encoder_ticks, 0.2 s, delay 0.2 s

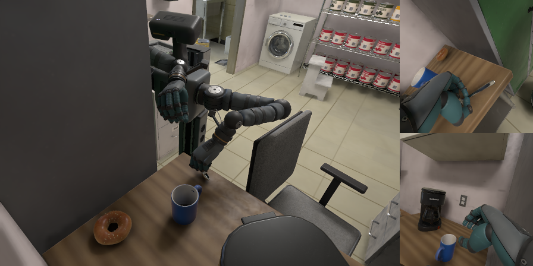R joints 139 -3 -92 105 55 -70 129, 376 227 251, 45 57 -68, 83 2 56, 28, tips 15 25 124, 21 68 125, 4 68 125, -12 69 122, -28 71 109. L joints 79 105 -67 134 99 -60 0, 326 281 18, 0 1 -100, -87 50 1, 0, tips 18 -36 106, 20 -51 107, 6 -45 65, -10 -42 57, -22 -41 52. Torso joints 625. Camera 868 534 640, -71 -36 -61, -49 87 7
3631,2015,1006,3237,2677,1255,3521,28,15,25,124,21,68,125,4,68,125,-12,69,122,-28,71,109,2947,3238,1280,3568,3176,1364,2053,0,18,-36,106,20,-51,107,6,-45,65,-10,-42,57,-22,-41,52,625

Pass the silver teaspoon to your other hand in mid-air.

3640,2024,992,3274,2632,1252,3495,28,15,25,124,21,68,125,4,68,125,-12,69,122,-28,71,109,2976,3215,1347,3547,3224,1285,2066,0,18,-40,104,20,-48,106,6,-45,64,-11,-42,57,-21,-41,52,624
